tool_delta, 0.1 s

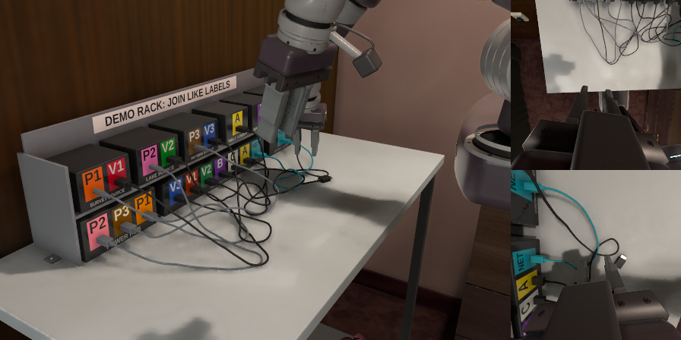R 131 418 1173, 8 97 23, 96 -1 -28, 32. L 31 196 638, -21 95 21, 69 -1 72, 30. Base. Camera 490, 0 38 93, 100 -1 0

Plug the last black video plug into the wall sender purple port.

R492521504493505527500 L500500500 B500500500
